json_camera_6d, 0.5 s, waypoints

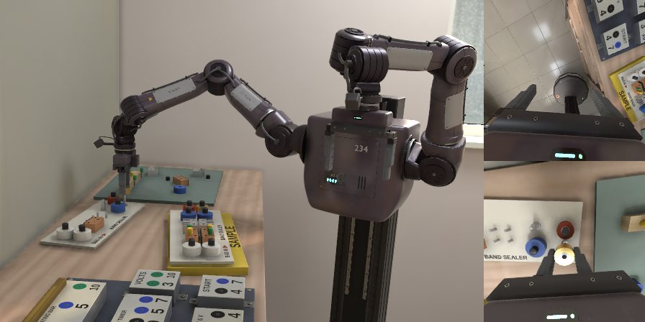R -384 90 1745, -5 98 21, 5 -21 98, 36. L 233 16 1080, -5 97 22, -86 -15 49, 110. Base. Camera 560, 5 -97 -22
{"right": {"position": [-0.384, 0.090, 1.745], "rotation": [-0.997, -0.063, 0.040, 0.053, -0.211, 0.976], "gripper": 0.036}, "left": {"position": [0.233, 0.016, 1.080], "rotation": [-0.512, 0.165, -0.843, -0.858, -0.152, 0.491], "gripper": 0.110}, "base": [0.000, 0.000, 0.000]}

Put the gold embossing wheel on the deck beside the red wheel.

{"right": {"position": [-0.384, 0.096, 1.746], "rotation": [-0.998, -0.058, 0.032, 0.044, -0.212, 0.976], "gripper": 0.000}, "left": {"position": [0.233, 0.017, 1.081], "rotation": [-0.512, 0.165, -0.843, -0.858, -0.153, 0.491], "gripper": 0.110}, "base": [0.000, 0.000, 0.000]}
